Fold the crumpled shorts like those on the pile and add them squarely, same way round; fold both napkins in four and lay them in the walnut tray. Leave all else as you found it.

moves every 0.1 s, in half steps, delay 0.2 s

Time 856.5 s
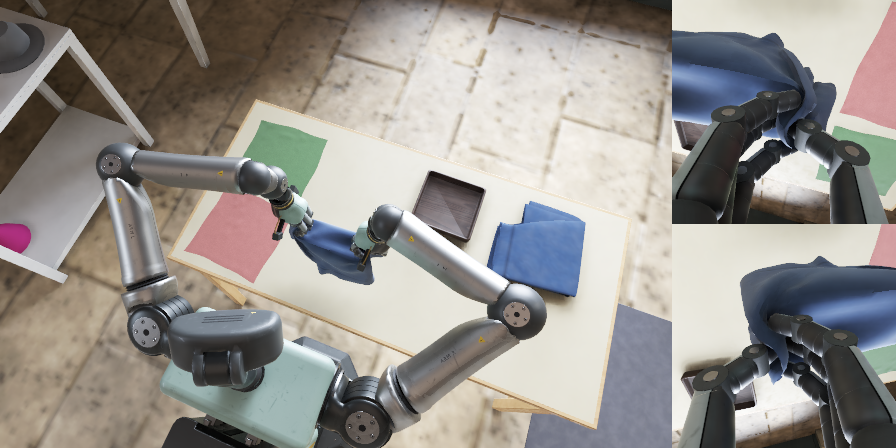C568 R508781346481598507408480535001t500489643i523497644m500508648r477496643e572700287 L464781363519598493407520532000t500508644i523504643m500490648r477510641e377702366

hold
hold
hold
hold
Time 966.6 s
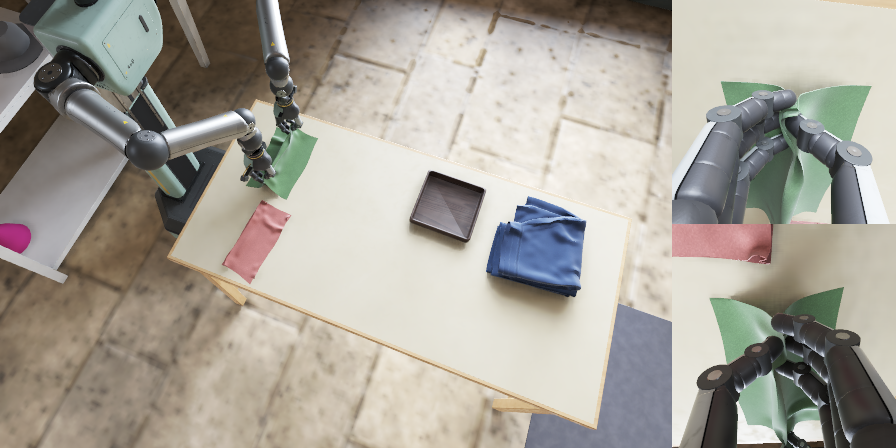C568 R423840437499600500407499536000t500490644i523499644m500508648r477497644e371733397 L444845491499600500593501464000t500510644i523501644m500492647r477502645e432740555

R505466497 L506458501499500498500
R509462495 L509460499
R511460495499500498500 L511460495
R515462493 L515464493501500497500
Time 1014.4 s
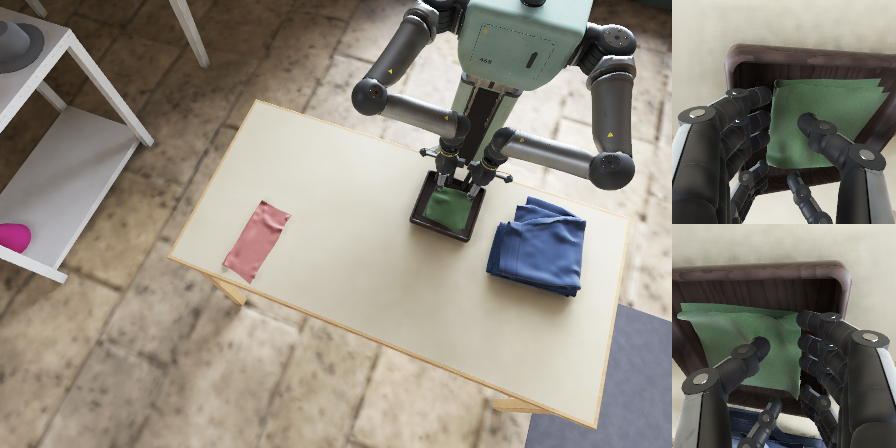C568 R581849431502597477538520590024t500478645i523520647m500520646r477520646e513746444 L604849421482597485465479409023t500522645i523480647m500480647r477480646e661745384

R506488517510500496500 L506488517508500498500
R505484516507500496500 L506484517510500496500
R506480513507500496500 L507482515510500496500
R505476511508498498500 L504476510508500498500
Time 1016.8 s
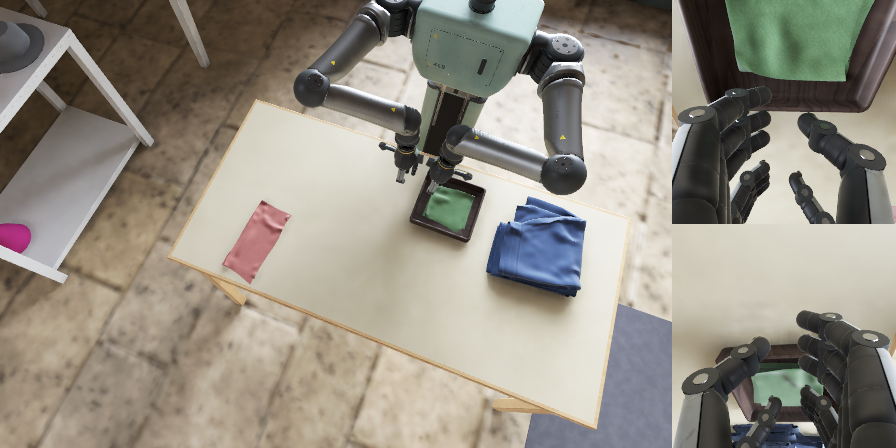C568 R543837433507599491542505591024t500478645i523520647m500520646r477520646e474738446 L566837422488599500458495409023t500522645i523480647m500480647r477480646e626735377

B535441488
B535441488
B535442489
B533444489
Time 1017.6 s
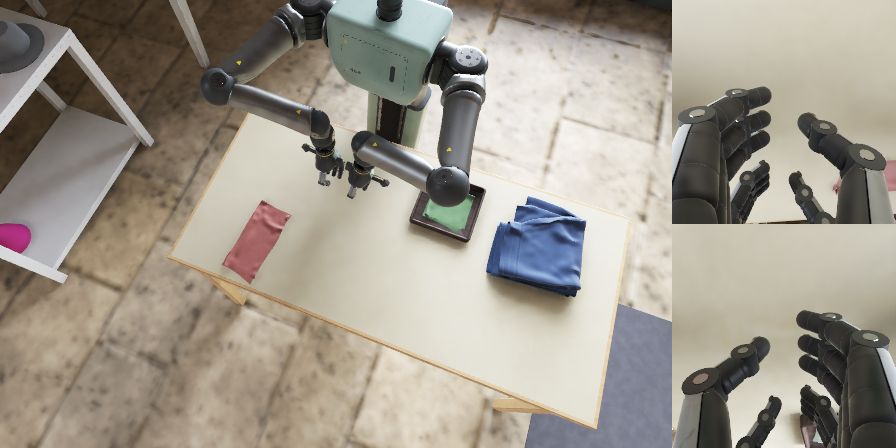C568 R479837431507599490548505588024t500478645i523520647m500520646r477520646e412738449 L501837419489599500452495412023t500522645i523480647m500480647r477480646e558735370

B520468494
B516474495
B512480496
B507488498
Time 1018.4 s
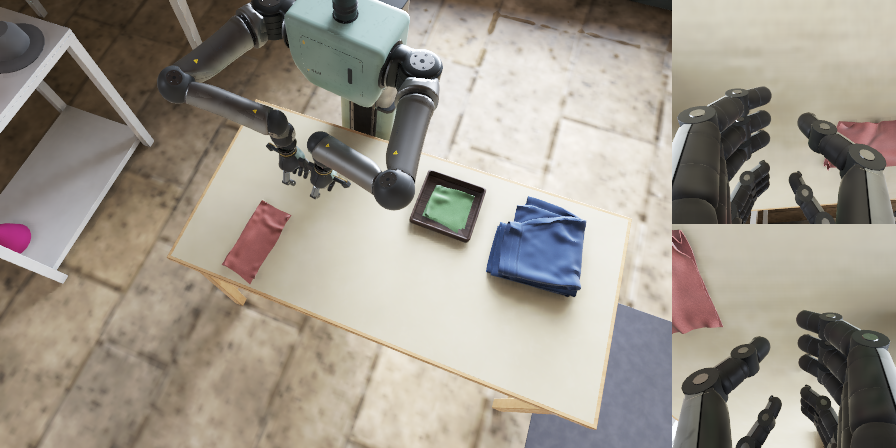C568 R453837432507599490550505586024t500478645i523520647m500520646r477520646e383738452 L475837420489599501450495414023t500522645i523480647m500480647r477480646e527735369

hold
hold
hold
hold
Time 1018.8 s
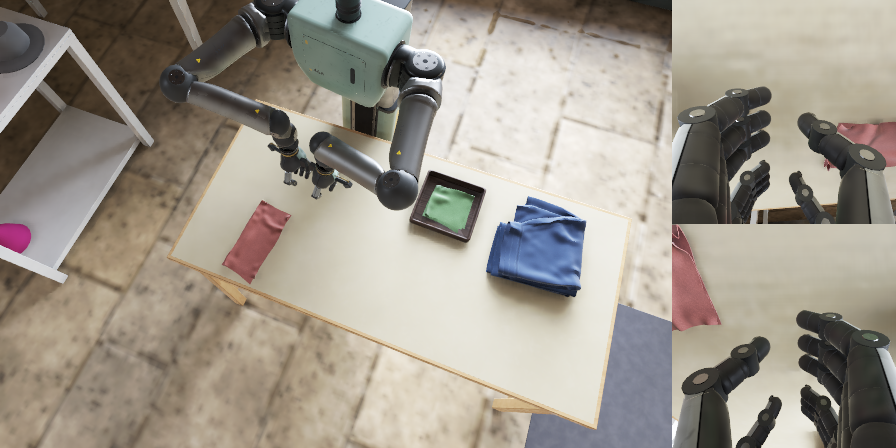C568 R454837432506599490550505586024t500478645i523520647m500520646r477520646e384738452 L476837419488599501450495414023t500522645i523480647m500480647r477480646e527735369

hold
hold
R490500492t500498500i500502500m500502500r500502500 L490498492t500502500i500498500m500498500r500498500
R479500480t500495500i500506500m500505500r500505500 L480500482t500505500i500495500m500494500r500494500
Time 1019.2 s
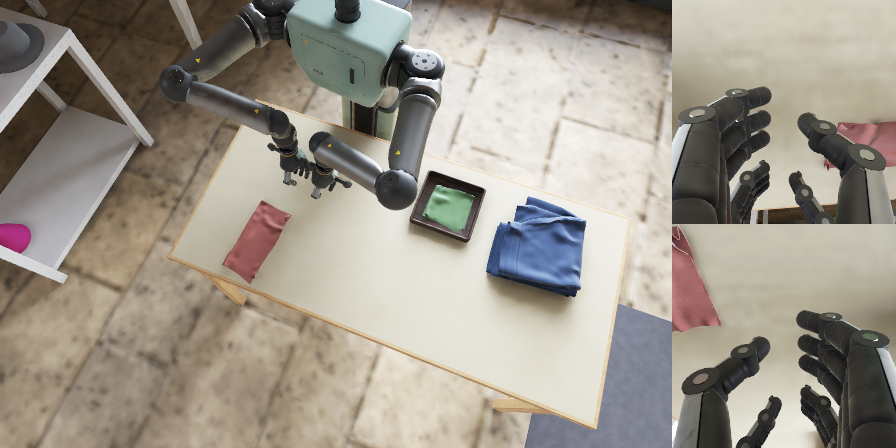C568 R454837432506599490550505586024t500478645i523520647m500520646r477520646e383738452 L476837419488599501450495414023t500522645i523480647m500480647r477480646e527735369

R466500472502500499500t500491500i500509500m500509500r500508500 L466500472501498497500t500508500i500492500m500491500r500491500
R458498462t500490500i500510500m500510500r500510500 L458500462t500511500i500490500m500490500r500490500
R456498459502498499500t500492500 L454498460t500508500
R455500457 L454498460502500499500
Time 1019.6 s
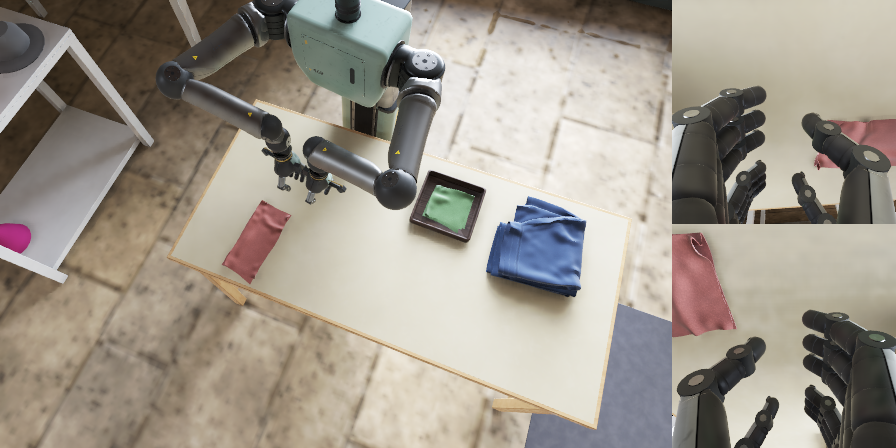C568 R448838427507599491550504586036t500473645i523526647m500526646r477526647e381737455 L470838414490599501451496413035t500527645i523474647m500474647r477474647e526735369

R456500459 L456500459i500498500m500498500r500498500
R454498460502500499500 L456500459500498500500
R453498458502498499500e495488508 L454500460499498498500e475494506
R455500457 L454498460e472490508
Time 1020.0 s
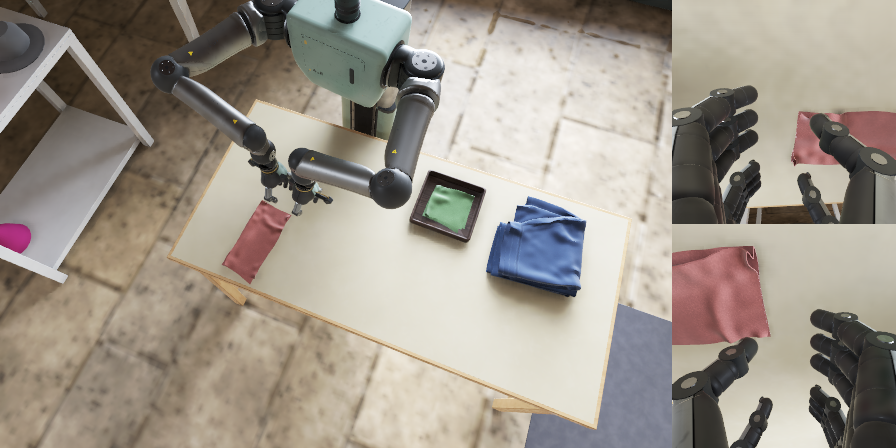C568 R438838417507599492549503587047t500467645i523532647m500532646r477532647e377737460 L460838405491600502451497413047t500533645i523468647m500469647r477468647e524735369

R455500457500500500500 L456498459502500499500
R456500459502500499500 L456500459502498499500
R456500459 L456500459
R456498459500498500500 L456500459499500498500
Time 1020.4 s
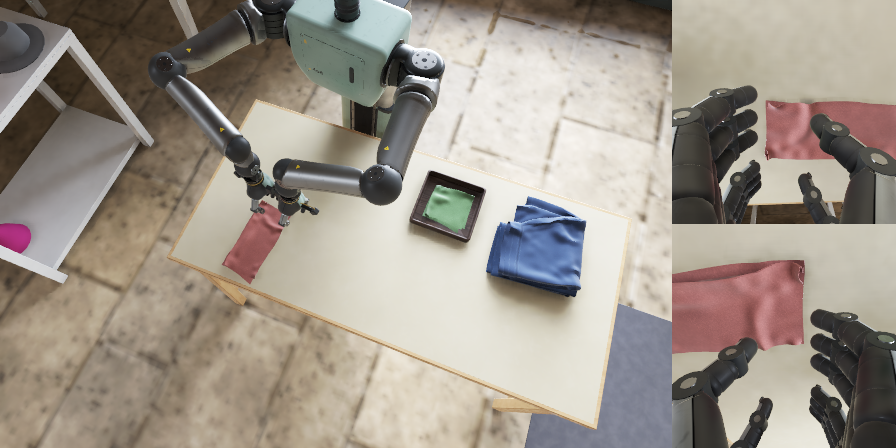C568 R428838407508599494548501587048t500466645i523532647m500532646r477532647e376734461 L449838395492600503451499413047t500533645i523468647m500468647r477468647e518734371

R456498459 L456500459501500497500
R455500457502500499500 L456498459
R456500459 L456498459500498500500
R459498460500498500500 L457498461499498498500
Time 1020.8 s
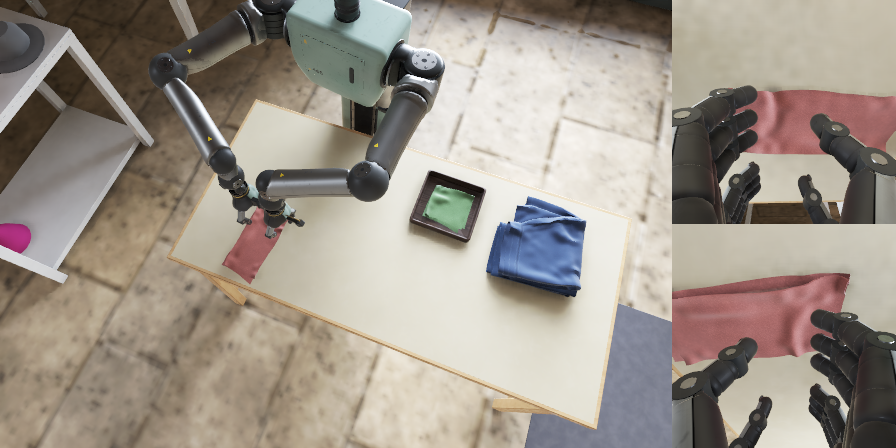C568 R417838398509599495548500588048t500466645i523532647m500532646r477532647e377734460 L439839386494600504452500412047t500533645i523468647m500468647r477468647e511735374

R466498467500498500500 L467498469
R477498479 L477498479
R489498490 L489498490
R499498498
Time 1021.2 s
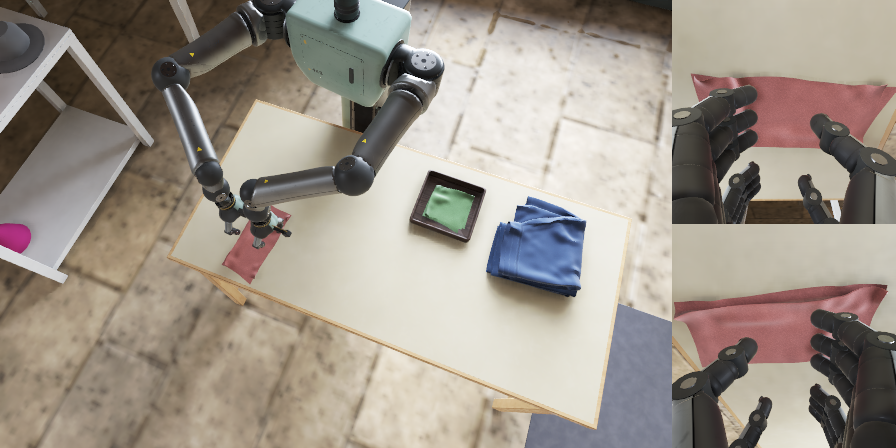C568 R408839389510599496547499588048t500466645i523532647m500532646r477532647e379735457 L430839378495600503453501412047t500533645i523468647m500468647r477468647e502736379

hold
hold
L503500501
hold
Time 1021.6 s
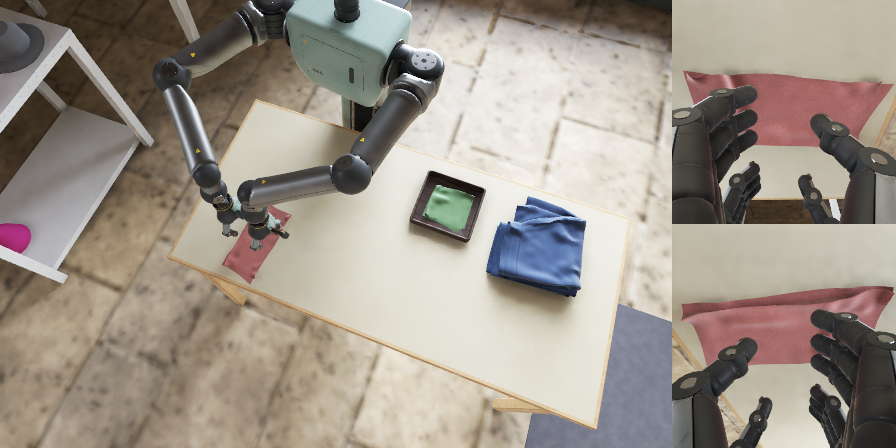C568 R408839389510599496547499588048t500466645i523532647m500532646r477532647e380735456 L429838377495600503453500412047t500533645i523468647m500468647r477468647e501736380

hold
L504500502
hold
hold
L503498501
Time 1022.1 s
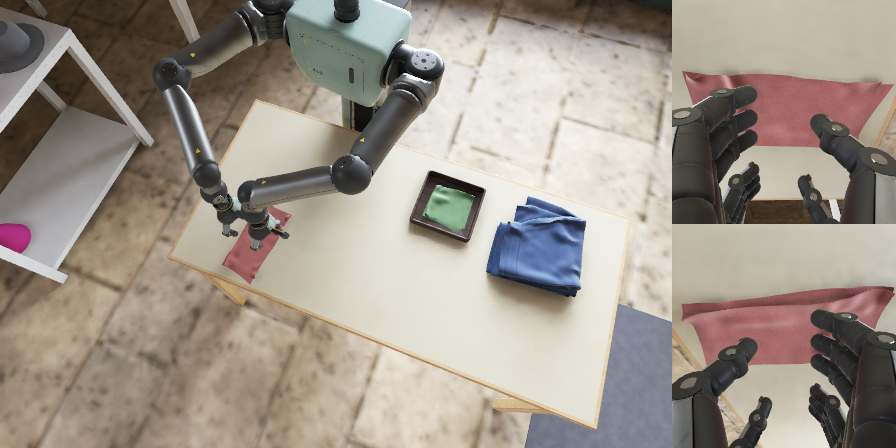C568 R408839389510599496547499588048t500466645i523532647m500532646r477532647e380735456 L429839377495600503453500412047t500533645i523468647m500468647r477468647e501736380

hold
R501502502 L503502501
R502508503 L501508502502500499500
R504518502 L499518503501500497500
R504526502500502500500 L498524504
R503530505499502498500 L498528504499500498500
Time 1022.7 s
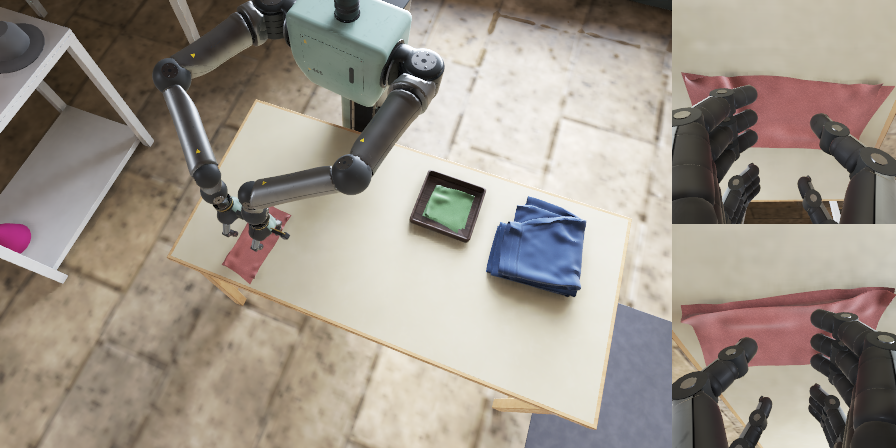C568 R408840389510599496547499588048t500466645i523532647m500532646r477532647e380735456 L429840377495600504453501412047t500533645i523468647m500468647r477468647e500737380

R502532503499502498500 L500530500498500497500
R503532501 L501532502
R504532502 L501532502499502498500
R504528502 L504528502
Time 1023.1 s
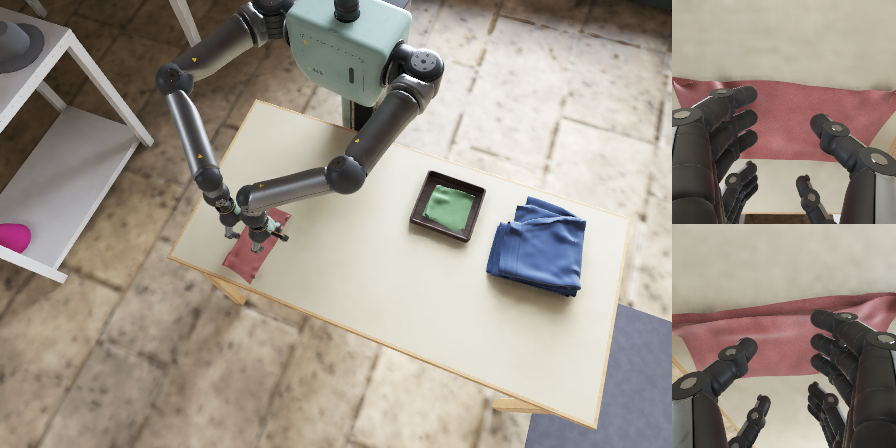C568 R408846389511599495548499588048t500466645i523532647m500532646r477532647e380740456 L429846377498600503453502412047t500533645i523468647m500468647r477468647e497741383

R503520501 L504520502500500500500
R501512502 L503512501
hold
hold
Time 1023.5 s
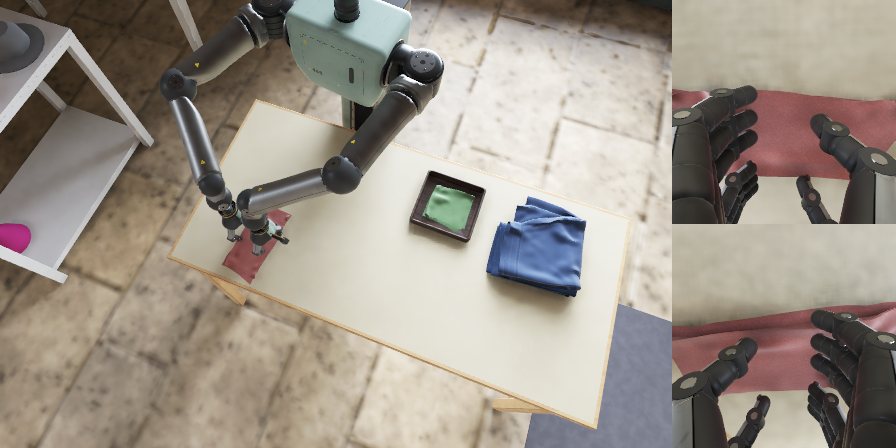C568 R408853389511599495548499588048t500466645i523532647m500532646r477532647e381744455 L429853377499600503452502412047t500533645i523468647m500468647r477468647e495745385

hold
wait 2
L504496502
L504494502
hold
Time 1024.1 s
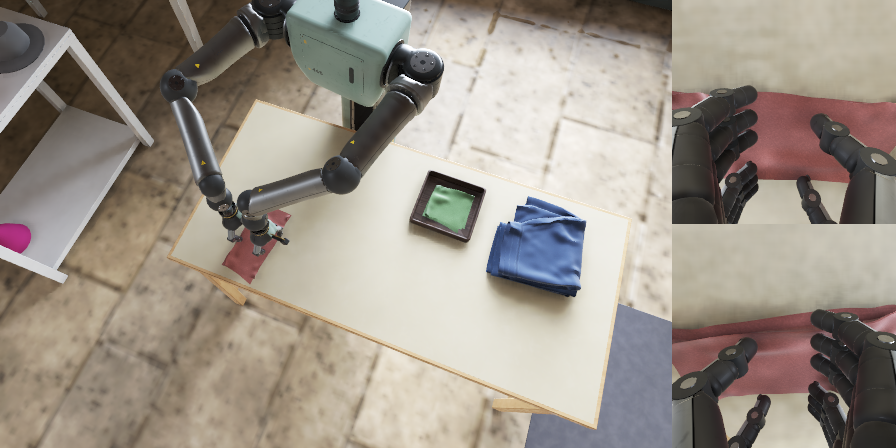C568 R408853389511599495548499588048t500466645i523532647m500532646r477532647e381744455 L429853377499600503452502412047t500533645i523468647m500468647r477468647e495746385

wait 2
R503500501 L503500501
R503502501 L503504501
R504506502 L504506502
R504506502 L504506502
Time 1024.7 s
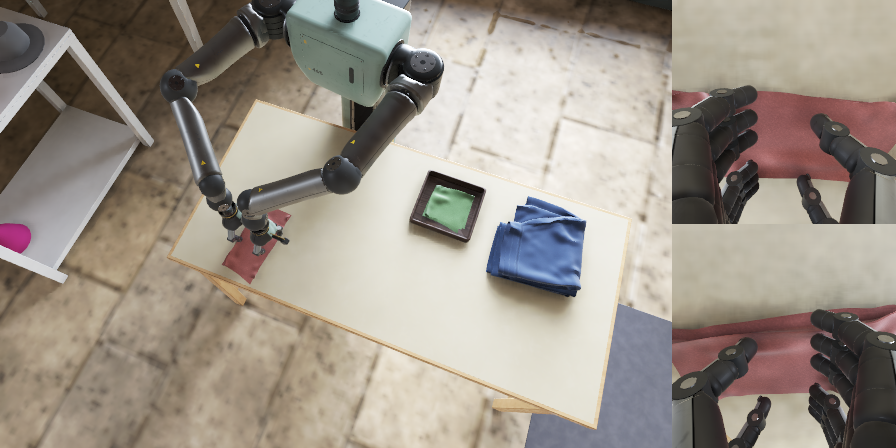C568 R408854389511599495548499588048t500466645i523532647m500532646r477532647e382744455 L429853377499600503452502412047t500533645i523468647m500468647r477468647e495745385

R503506501 L501506502
R503506501 L501506502
R504506502 L504506502
R504506502 L504506502
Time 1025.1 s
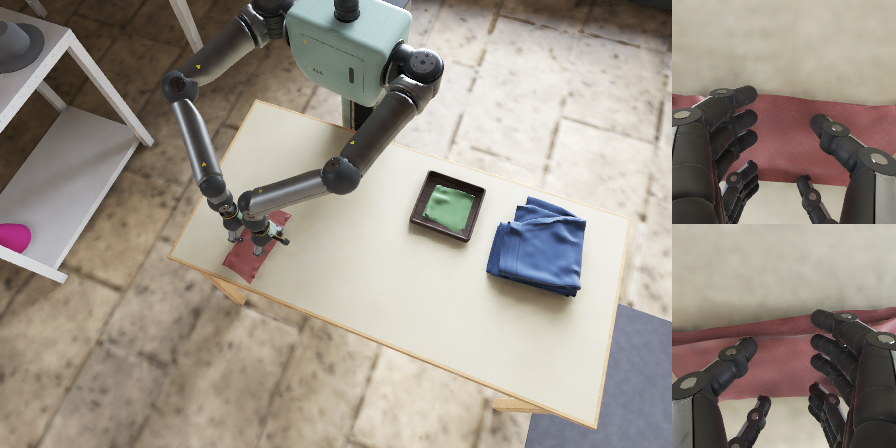C568 R408855389511599495548499588048t500466645i523532647m500532646r477532647e382745455 L429855377499600503452502412047t500533645i523468647m500468647r477468647e494747385

R503506501 L503504501
L501506502
Ri500501501 L501506502
R503506501 L504508502t500501500
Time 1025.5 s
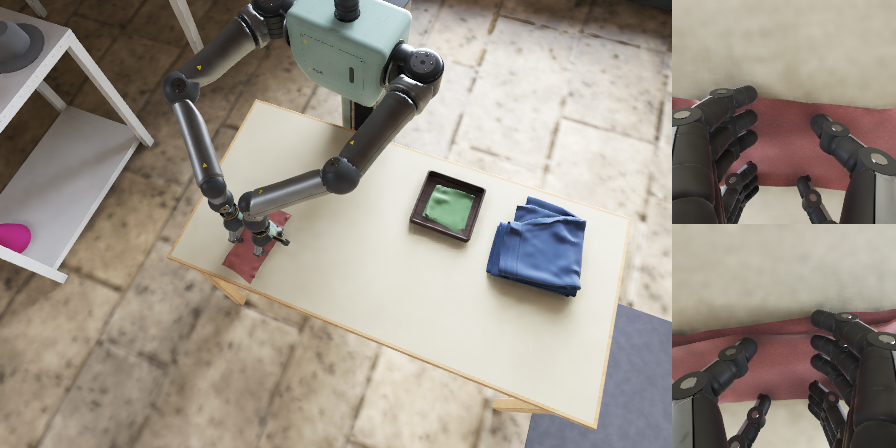C568 R408856389511599496548499588048t500466645i523531646m500532646r477532647e382746454 L429856378499600503452502412047t500533645i523468647m500468647r477468647e494748386

hold
hold
Ri500502501
Lt500502501
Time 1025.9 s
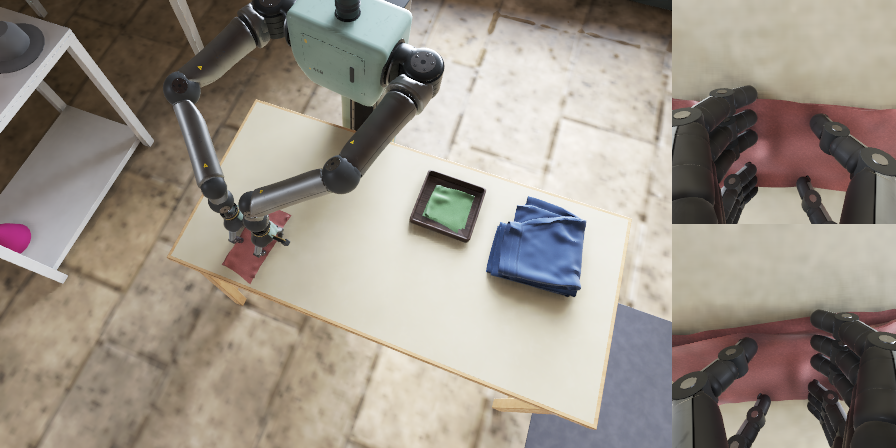C568 R408856389510599496548499588048t500466645i523531646m500532646r477532647e383746454 L429857377498600502452501412047t500533644i523468647m500468647r477468647e494748386

hold
Li500499500
Ri500502502
R503506501498500501500
R503506501499500503500
R504506500501500506500 L503506501
R504504500500500507500 L503506501501500502500
R503504501499500506500i500503501 Lt500503501
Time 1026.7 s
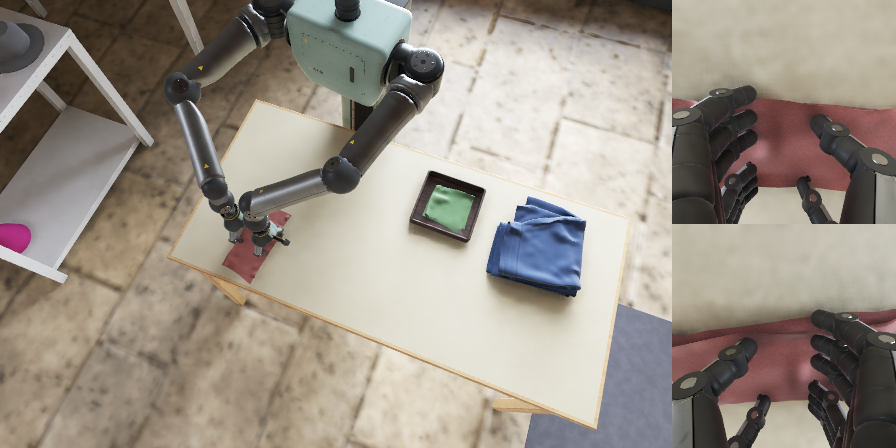C568 R408856389509600497548499588048t500466645i523531646m500532646r477532647e384746453 L429857377498600502452501412047t500533645i523468647m500468647r477468647e494748386

R504506502
hold
hold
hold
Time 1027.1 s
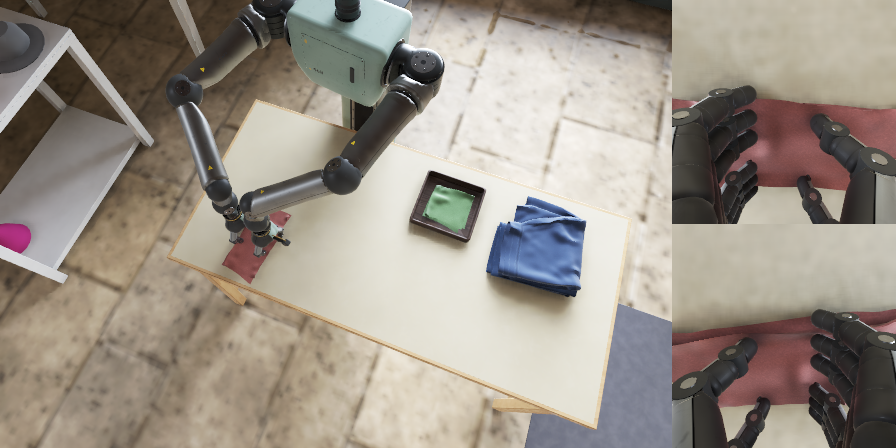C568 R408856389505600498548500588048t500466645i523532647m500532646r477532647e385745451 L429857377498600502452501412048t500533645i523468647m500468647r477468647e495748385

Li500501500
Lt500503501
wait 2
R503506501500500500500
R503506501502500503500 L502506503500500500500
L502506503499500498500
Lt500503501
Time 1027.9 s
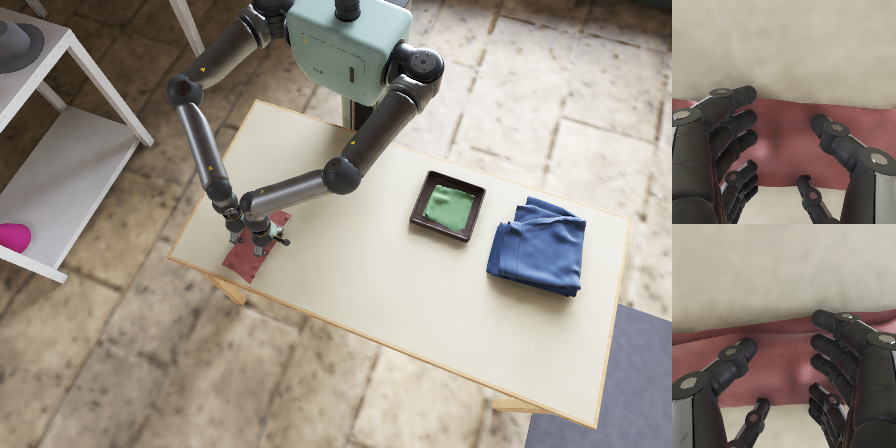C568 R408856389505600498548499588048t500466645i523532646m500532646r477532647e385745451 L429856377498600502452501412048t500533645i523468647m500468647r477468647e495748385

Rm500501501
L503506501i500499500
hold
hold
L503506501500500500500
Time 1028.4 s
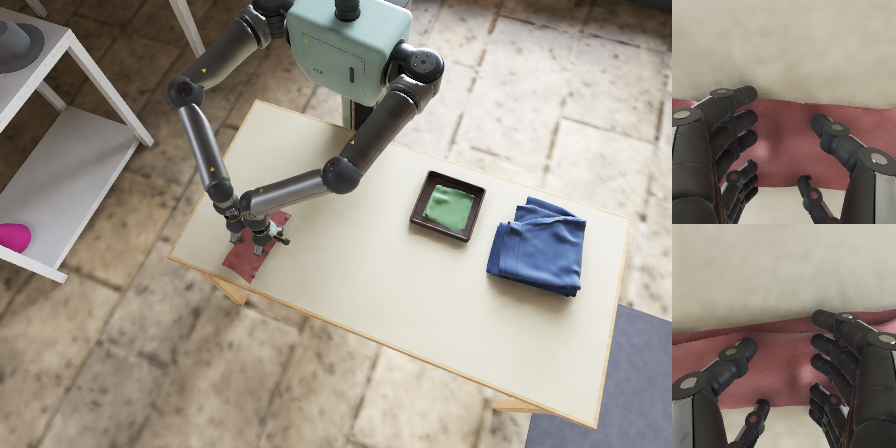C568 R408856389504600499548499588048t500467645i523532647m500532647r477532647e386745450 L429856378498600501452500412048t500534645i523468647m500468646r477468647e494748385

R501508502m500501500 Lt500503500
R501508502500500500500
R502506503 L503506501500500500500m500499500
hold
hold
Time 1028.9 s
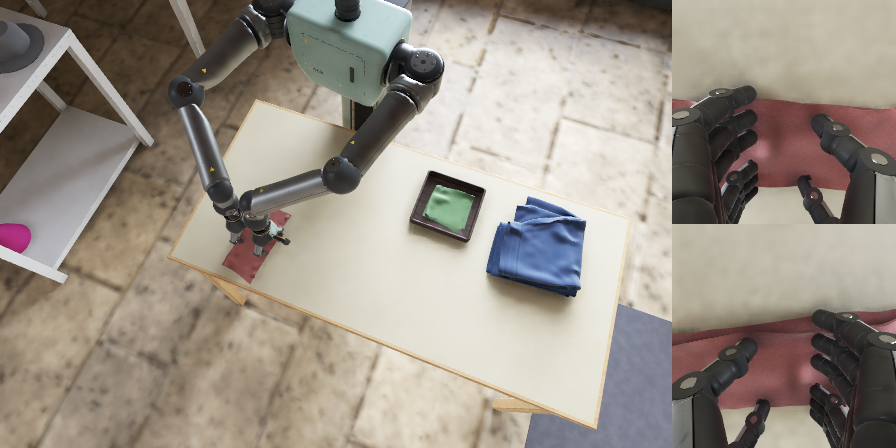C568 R408856389504600499548499588048t500467645i523532647m500532647r477532647e387745450 L429857378498600501452500412048t500534645i523468646m500468646r477468647e494748385

Rt500502500i500499501m500498500r500498500 Lt500499500i500502500m500501501r500502500
Rt500505500i500495500m500495500r500495500 Lt500495500i500505500m500504500r500505500
Rm500495500
Rt500505500i500495500m500495500r500495500 Lt500495500i500505500m500505500r500505500
Rt500505500i500495500m500495500r500495500 Lt500495500i500505500r500505500
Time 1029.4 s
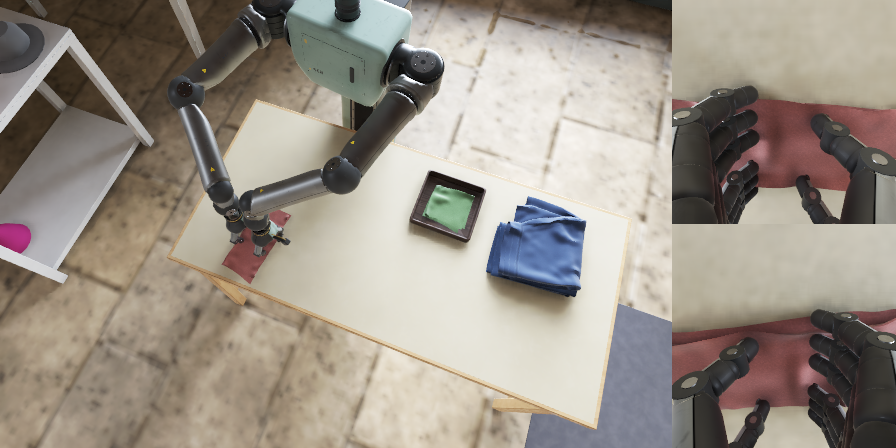C568 R409856389504600499548499588044t500469645i523531647m500530647r477529647e386745450 L429857377498600501452500412046t500533645i523470646m500469646r477471647e494748385

Rt500505500i500495500m500495500r500495500 Lt500495500m500504500r500505500
Rt500505500i500495500m500495500r500495500 Lt500495500i500505500m500504500r500505500
Rt500505500i500495500m500495500r500495500 L502508503t500495500i500504500m500504500r500505500
Rt500505500i500495500m500495500r500495500 Lt500495500i500504500m500504500r500505500
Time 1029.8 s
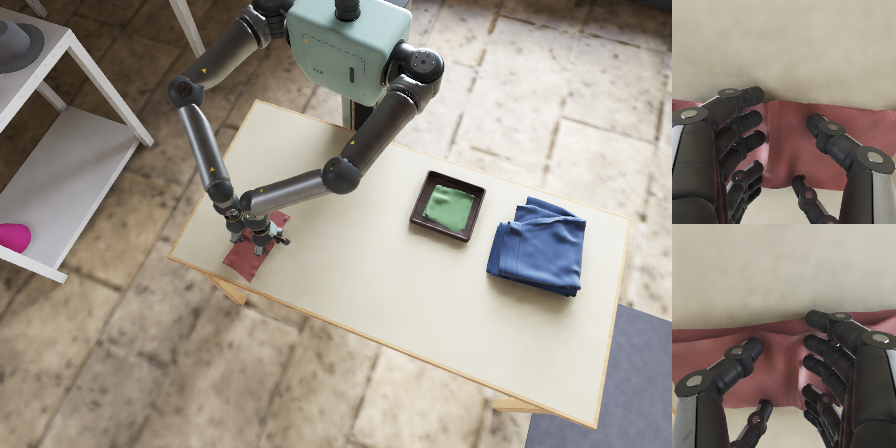C568 R408856389504600499548499588034t500473645i523526646m500525647r477524647e386745450 L429857377498600501452500412038t500529645i523475646m500473646r477477647e494748385

Rt500505500i500496500m500495500r500495500 L505506504t500495500i500504500m500504501r500505500
R502508503t500505500i500496500m500495500r500495500 Lt500495500i500504500m500504501r500505500
Rt500505500i500496500m500495500r500495500 L504506502t500495500i500504500m500504500r500505500
R502506503502500499500t500505500i500496500m500495500r500495500 Lt500495500i500504500m500505500r500505500
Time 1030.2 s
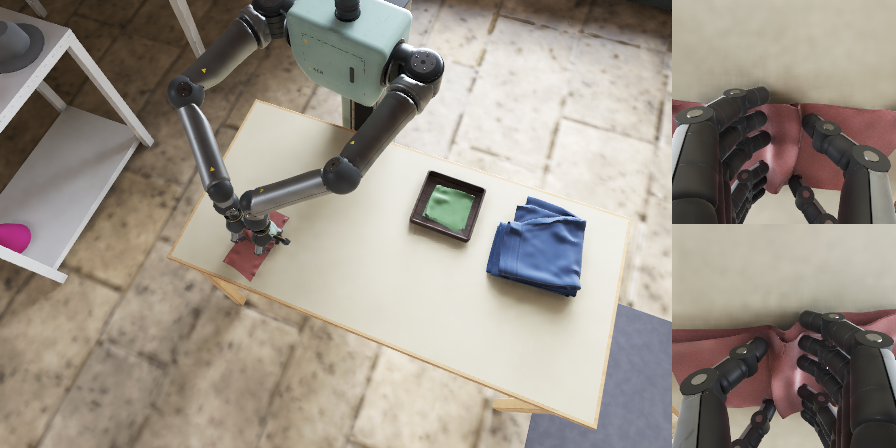C568 R408856389504600499548499588025t500477645i523521646m500520647r477518647e386745450 L429857377498600500452499412029t500525645i523480646m500478646r477482647e494748385

Rt500505500i500496500m500495500r500495500 Lt500495500i500504500r500505500
Rt500505500i500496500m500495500r500495500 Lt500495500i500504500m500504500r500505500
Ri500496500m500495500r500495500 Lt500495500i500504500m500504500r500505500
Rt500504500i500496500m500495500r500495500 Lt500496500i500504500m500504500r500505499
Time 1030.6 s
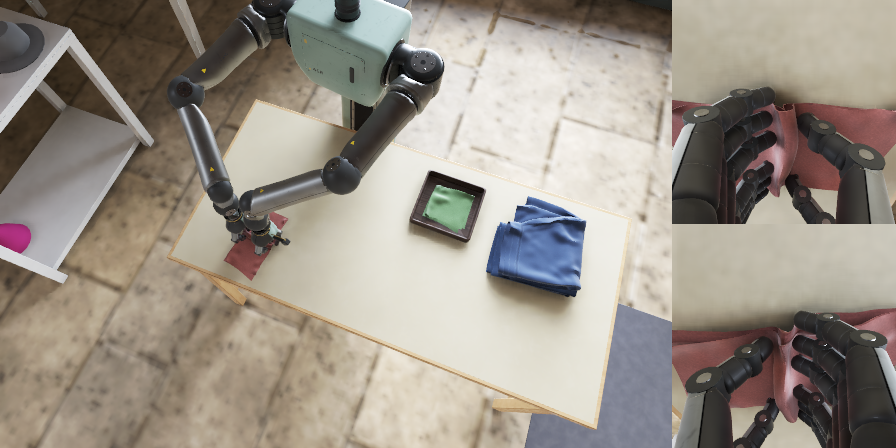C568 R408856388504600499548499588015t500482645i523517646m500514647r477512647e386745450 L428857377498600500452499412020t500520645i523484646m500483646r477488647e494748385

Rt500504500i500496500m500495500r500495500 Lt500496500i500504500m500504500r500506499
Rt500504500i500496500m500495500r500494500 Lt500496500i500504500m500504500r500505500
Rt500504500i500496500m500495500r500494500 L504508502t500496500i500504500r500504500
R502508503t500499500i500496500m500495500r500494499 Lt500496500i500505500m500504500r500505500
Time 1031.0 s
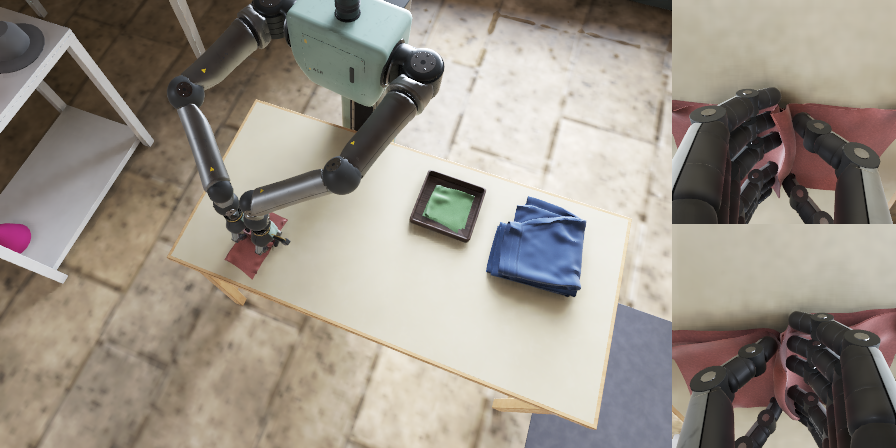C568 R409856389504600499548499588007t500485645i523513646m500510647r477507647e386745450 L428857377498600500452499412011t500516645i523489646m500487646r477493646e495748385

Rt500499500i500496500m500494500 Lt500496500r500505500
Ri500496500m500499499 L505506504t500496500i500505500m500504500
R499506503i500495500 Lt500501501i500505500m500504501
Ri500495500 L504508502t500501500i500505500
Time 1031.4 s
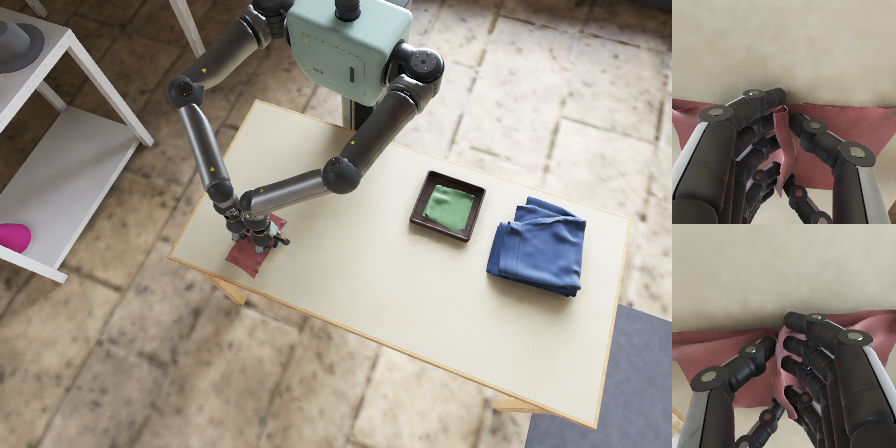C568 R409856389504600499548499588004t500485645i523508646m500506647r477502647e386745450 L428857377498600500452499412004t500513645i523493646m500491646r477498647e494748385

Ri500495500 Li500504500m500505500
Ri500495500 L503508501500500500500t500498499i500501499m500501499r500502499
Rt500503499i500500499 L503506501t500493497i500502498m500503498r500504498
R501508502t500507498i500499499m500497499r500496499 Lt500488496i500503498m500505498r500506497
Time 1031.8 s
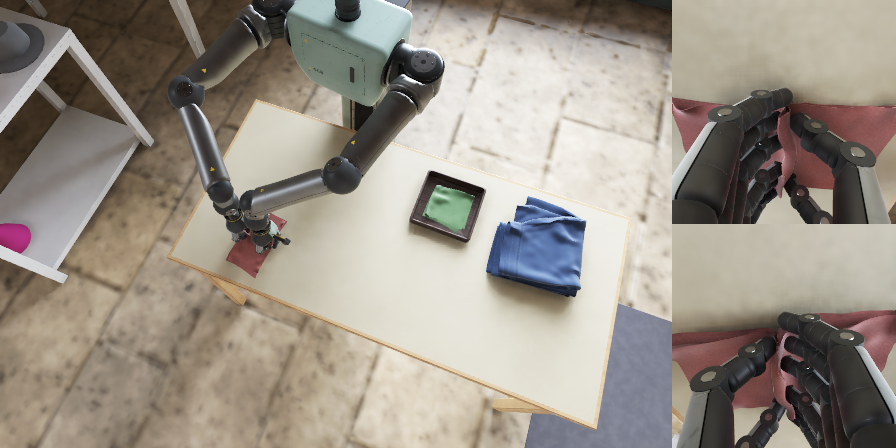C568 R409856389504600499548499588005t500485645i523503646m500507646r477501647e386745450 L429856378498600501452499412003t500514645i523499647m500493647r477499647e495748385

Rt500511496i500497498m500494498r500494497 L503506501t500488495i500503498m500506498r500506497
Rt500511496r500494497
Ri500496498
R500506504r500495498
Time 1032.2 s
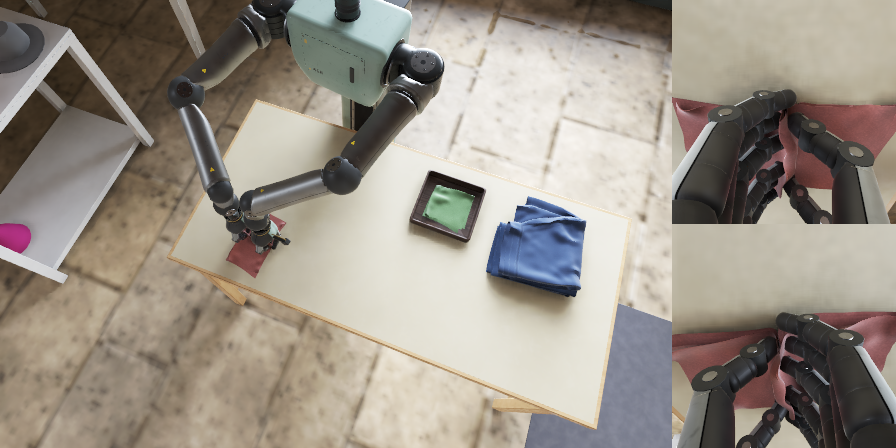C568 R409857388504600499548499588003t500487644i523502646m500507646r477500646e386746450 L428857378497600500452499412001t500511644i523501644m500493646r477500646e495748385

Lt500490496
hold
L503508501
hold
L504506502
hold
R500508504
hold
R500506504
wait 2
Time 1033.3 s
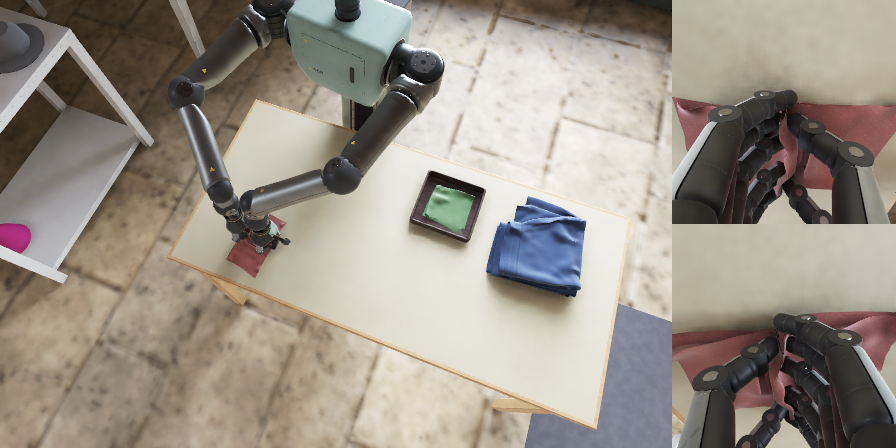C568 R409857389504600499548499588002t500488644i523500645m500507646r477499646e386746450 L428857378497600501452499412001t500511644i523502644m500492646r477500646e495748385

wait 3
L503508501
R500508504
L504506502
hold
R500506504
hold
hold
R500500504 L503500501501500502500
R500492504 L503494501
R501482502499502498500 L504482500501500502500
